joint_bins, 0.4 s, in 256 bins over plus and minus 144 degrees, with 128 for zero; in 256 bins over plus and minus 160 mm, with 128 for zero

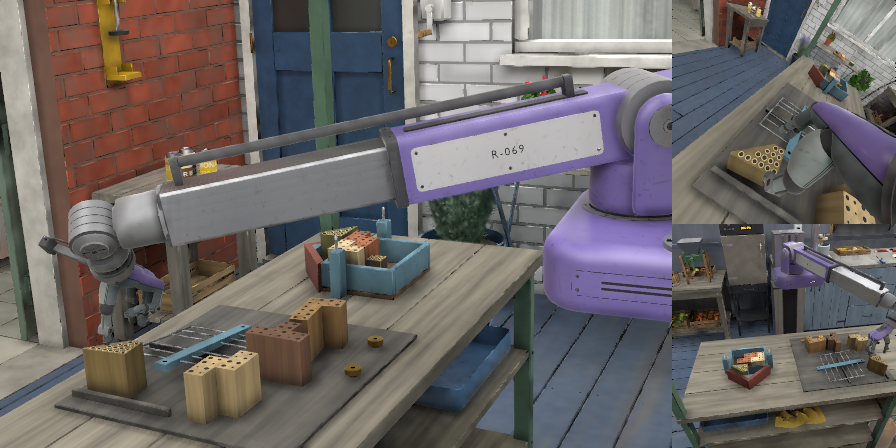R joints -28 81 292 -38 -90 123, 782 252 121, 20 0 -98, 3 -100 0, 63, tips 15 9 122, 24 87 123, 7 86 123, -9 31 79, -18 32 71. Torso joints 710. Base. Camera -125 1373 674, 41 -87 -28, -91 -42 -5

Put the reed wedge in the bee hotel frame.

128 127 129 128 128 128 172 128 128 128 128 128 128 128 128 128 128 128 128 128 128 128 128 128 128 128
